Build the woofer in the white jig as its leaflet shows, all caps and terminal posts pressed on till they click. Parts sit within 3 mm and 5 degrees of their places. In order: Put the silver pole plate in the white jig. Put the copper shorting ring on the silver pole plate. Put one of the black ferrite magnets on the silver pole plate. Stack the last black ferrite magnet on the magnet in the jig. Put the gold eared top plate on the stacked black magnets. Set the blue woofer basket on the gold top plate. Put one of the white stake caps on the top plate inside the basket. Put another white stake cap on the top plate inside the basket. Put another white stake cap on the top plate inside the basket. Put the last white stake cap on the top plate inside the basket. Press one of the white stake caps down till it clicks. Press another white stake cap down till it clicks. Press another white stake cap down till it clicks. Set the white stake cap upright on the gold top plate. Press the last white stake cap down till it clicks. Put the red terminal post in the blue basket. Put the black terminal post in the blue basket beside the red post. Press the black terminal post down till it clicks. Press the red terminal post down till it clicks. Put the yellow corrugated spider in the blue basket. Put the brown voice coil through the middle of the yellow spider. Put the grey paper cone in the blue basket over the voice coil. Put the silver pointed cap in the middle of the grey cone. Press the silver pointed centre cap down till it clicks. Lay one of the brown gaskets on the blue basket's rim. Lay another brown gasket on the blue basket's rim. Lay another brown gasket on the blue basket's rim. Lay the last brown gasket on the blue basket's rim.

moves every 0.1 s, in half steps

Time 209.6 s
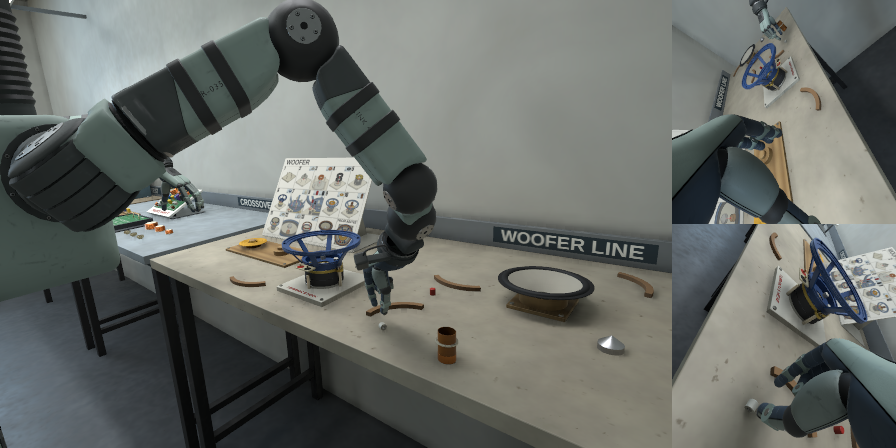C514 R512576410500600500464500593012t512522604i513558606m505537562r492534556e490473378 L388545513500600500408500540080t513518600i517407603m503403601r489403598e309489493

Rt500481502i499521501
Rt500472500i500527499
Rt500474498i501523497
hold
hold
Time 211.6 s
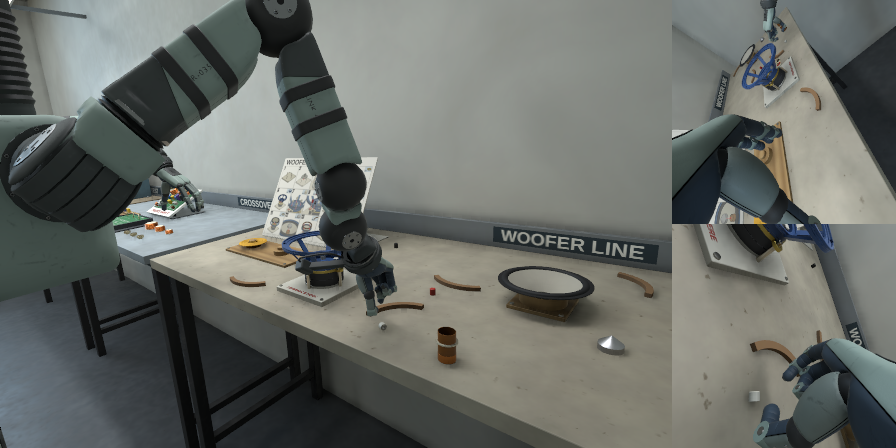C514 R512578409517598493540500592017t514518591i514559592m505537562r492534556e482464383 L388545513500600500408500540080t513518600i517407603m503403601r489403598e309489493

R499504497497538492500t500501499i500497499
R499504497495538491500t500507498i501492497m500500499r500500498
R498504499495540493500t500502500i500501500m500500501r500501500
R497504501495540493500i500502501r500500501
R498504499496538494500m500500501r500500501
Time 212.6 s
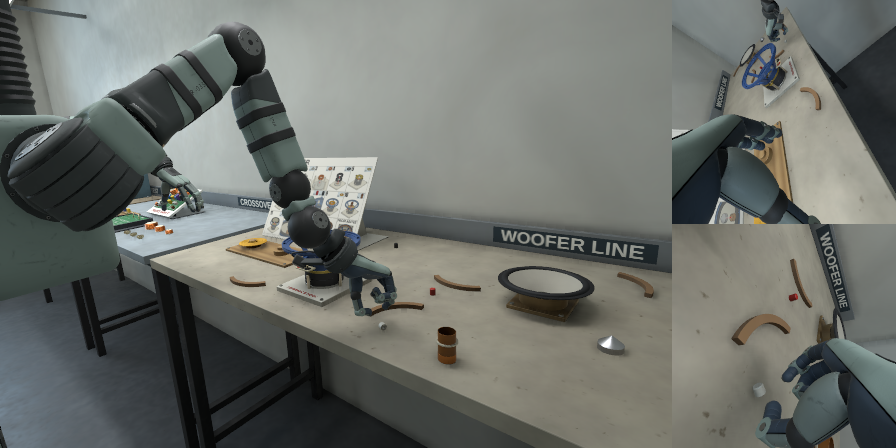C514 R512581409517594471587499549014t514521591i514558592m505537563r492534556e462468412 L388545514500600500408500540080t513518600i517407603m503403601r489403598e309489493

R502502496496518498500e492510512
R501502498498510499500
hold
R499500497
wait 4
R500502496
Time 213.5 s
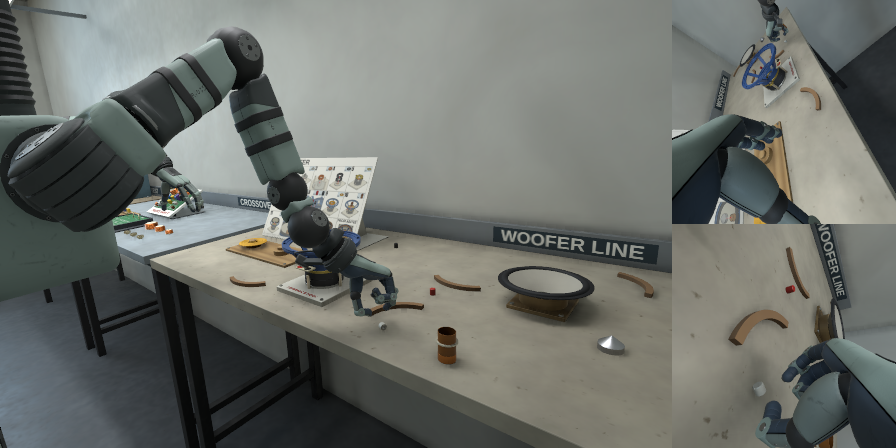C514 R512581408516594469590499543014t514521591i514558592m505537563r492534556e461470414 L388545514500600500408500540080t513518600i517407603m503403601r489403598e309489493

hold
hold
hold
R502502496
R504504497500502500500
R505508498
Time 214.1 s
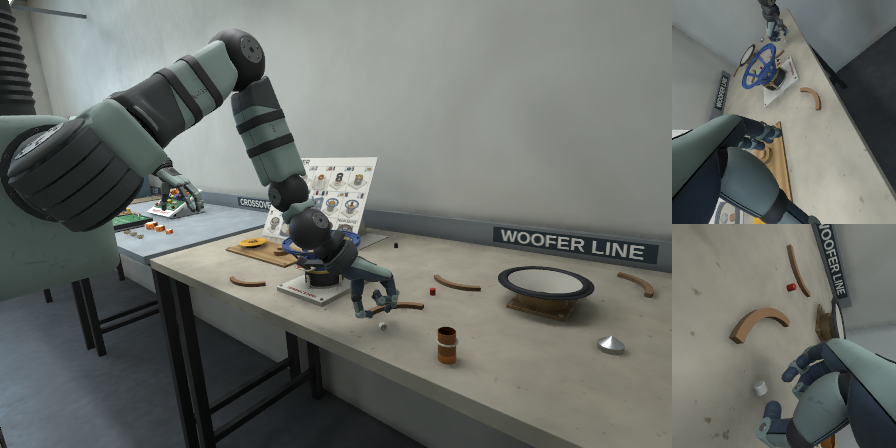C514 R513582408515594469590499543014t514521591i514558592m505537563r492534556e462470414 L388545514500600500408500540080t513518600i517407603m503403601r489403598e309489493

R505510498501504503500
R506510496
R506508496500504500500
R506508496
R504510497500502500500
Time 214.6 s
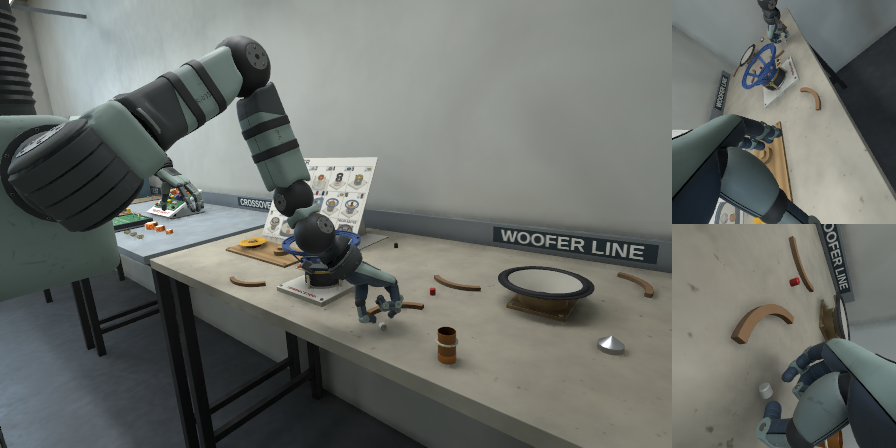C514 R514585408514594468592500540014t514521591i514558592m505537563r492534556e463473415 L388545514500600500408500540080t513518600i517407603m503403601r489403598e309489493

R504510497500502500500
R502510496500502500500
R502510496
R501510498
R501510498
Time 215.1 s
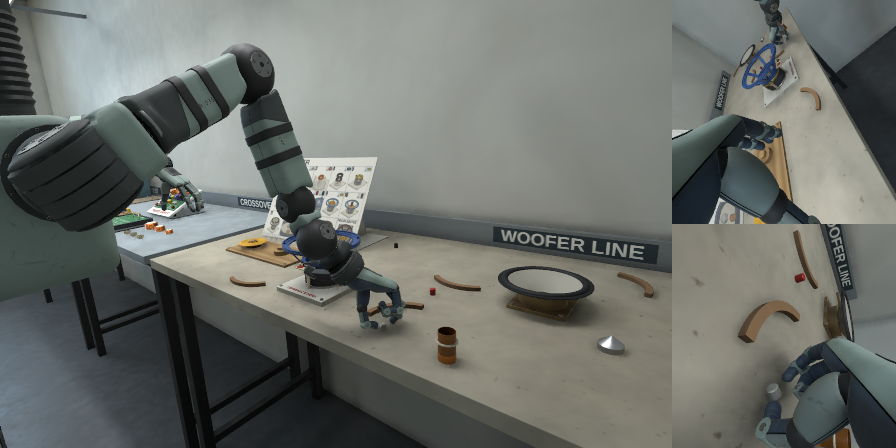C514 R514587408513594468592500539014t514521591i514558592m505537563r492534556e465476415 L388545514500600500408500540080t513518600i517407603m503403601r489403598e309489493

R499508497
R499508497
R499508497
R499506497
R499498497t501500500
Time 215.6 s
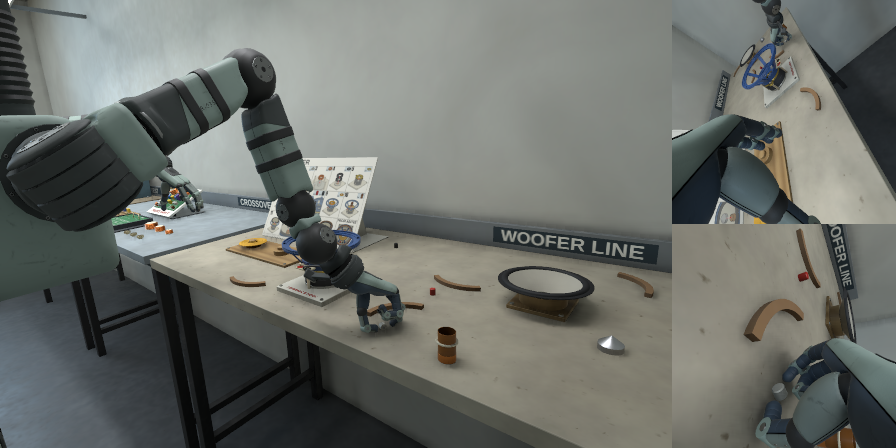C514 R514589408514594468592500539014t513521590i514558591m505537563r492534556e465477416 L388545514500600500408500540080t513518600i517407603m503403601r489403598e309489493

hold
Ri500501500
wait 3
R501500498
Ri500499500
R502502496502502501500t500504500i500497500
Rt500505500i500495500
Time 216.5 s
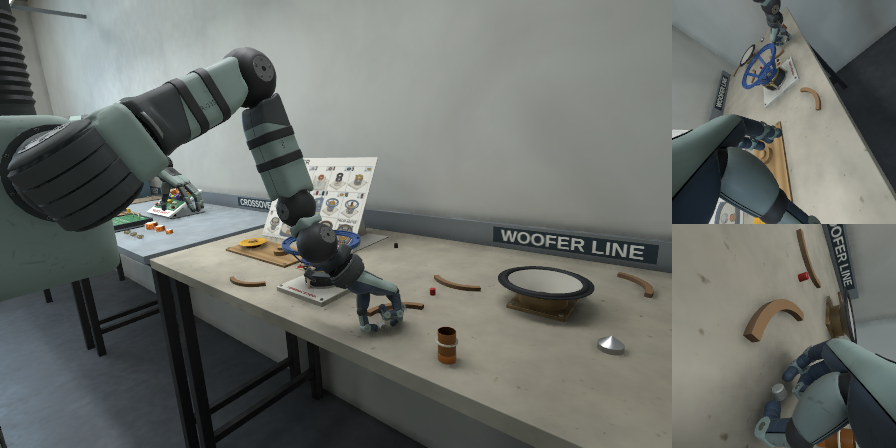C514 R514589408513594468592500539013t514521590i514558591m505537563r492534556e465477416 L388545514500600500408500540080t513518600i517407603m503403601r489403598e309489493

hold
Ri500495500
R499502497i500496500
Rt500501500i500496500
Rt500502500i500496501
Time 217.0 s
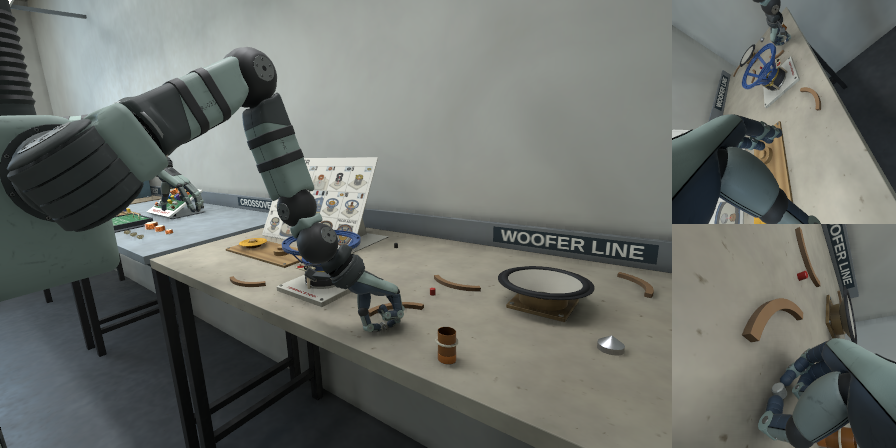C514 R515589408513594469592500538006t514526590i515552591m505537563r492534556e465477416 L388545514500600500408500540080t513518600i517407603m503403601r489403598e309489493

Rt500503500i500496501
Ri500496500
R499504497t500503500i500495500
R499504497500500500500t500500499i500498499
R499502497t501503498i501497498m500500497r500500498
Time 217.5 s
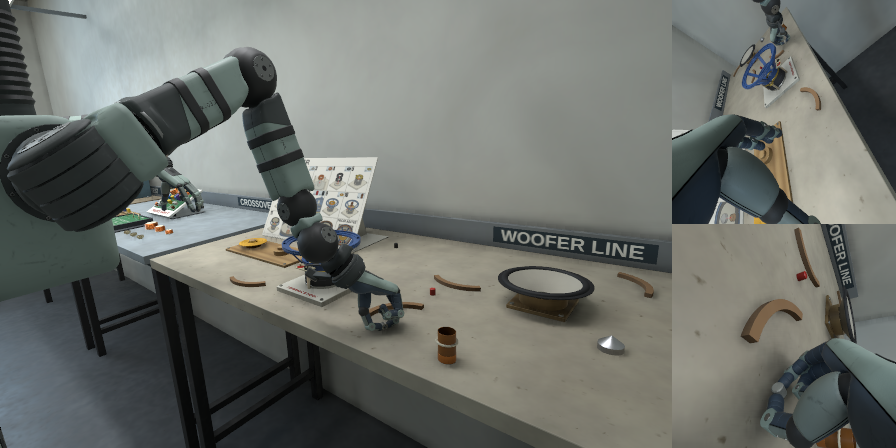C514 R515589408513594469592500538002t514528591i515548592m505536563r492534556e465477416 L388545514500600500408500540080t513518600i517407603m503403601r489403598e309489493

hold
Rt501504498i501496499r500500497
R499502497i500497500m500500497
Rr500500498
Ri500497499m500500497r500500498
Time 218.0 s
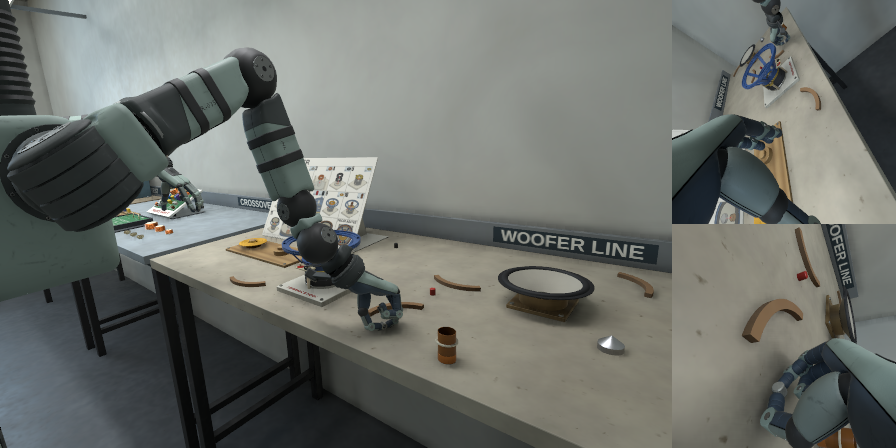C514 R515589408513594469592500538001t515528590i516548591m506537558r492534552e465477416 L388545514500600500408500540080t513518600i517407603m503403601r489403598e309489493

Rm500500497r500500498
Rr500500498
hold
hold
R499488497m500501499r500501499
